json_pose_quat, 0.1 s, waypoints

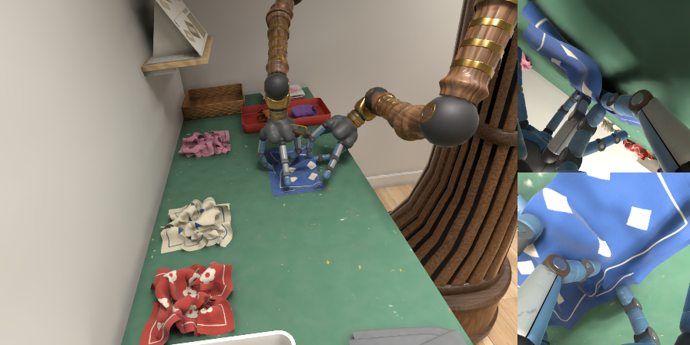R 615 2 21, 2 0 -100, 100 1 2, 41, tips 0 -20 179, 146 0 157, 0 40 182, -146 0 157. L 507 7 37, 77 1 -64, -64 -1 -77, 0, tips 0 8 177, 146 0 157, -1 -10 172, -146 0 157. Base. Camera 705 1048 644, -1 -85 -52, -99 7 -10
{"right": {"position": [0.615, 0.002, 0.021], "rotation": [0.006, 0.703, 0.711, 0.006], "gripper": 0.041, "thumb": [0.000, -0.020, 0.179], "index": [0.146, 0.000, 0.157], "middle": [0.000, 0.040, 0.182], "ring": [-0.146, 0.000, 0.157]}, "left": {"position": [0.507, 0.007, 0.037], "rotation": [0.301, -0.644, 0.637, -0.298], "gripper": 0.000, "thumb": [0.000, 0.008, 0.177], "index": [0.146, 0.000, 0.157], "middle": [-0.001, -0.010, 0.172], "ring": [-0.146, 0.000, 0.157]}, "base": [0.000, 0.000, 0.000]}

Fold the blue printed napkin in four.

{"right": {"position": [0.612, 0.001, 0.017], "rotation": [-0.005, 0.703, 0.711, -0.004], "gripper": 0.024, "thumb": [0.000, -0.019, 0.178], "index": [0.147, 0.000, 0.157], "middle": [0.000, 0.034, 0.184], "ring": [-0.146, 0.000, 0.158]}, "left": {"rotation": [0.297, -0.647, 0.638, -0.294], "thumb": [0.000, 0.001, 0.173], "middle": [0.000, -0.001, 0.167]}, "base": [0.000, 0.000, 0.001]}
